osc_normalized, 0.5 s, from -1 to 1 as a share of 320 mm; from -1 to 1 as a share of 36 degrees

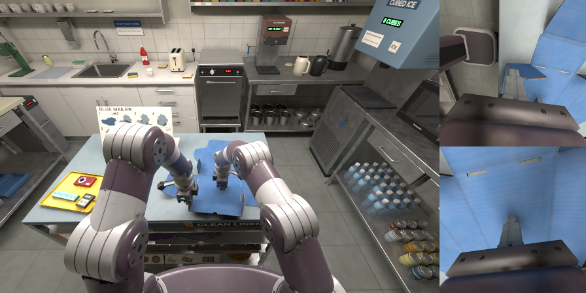R 517 -14 895, 2 0 -100, -100 9 -2, 0. L 400 131 967, 0 0 -100, 100 -7 0, 0. Base. Head 0 43. Camera 21 1 1650, 73 0 -69, 0 -100 0

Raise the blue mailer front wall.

[0.000, 0.000, 0.000, 0.000, 0.000, 0.000, 1.00, 0.179, -0.015, -0.001, 0.004, 0.002, -0.003, 1.00, 0.000, 0.000, 0.000, 0.000, 0.000]
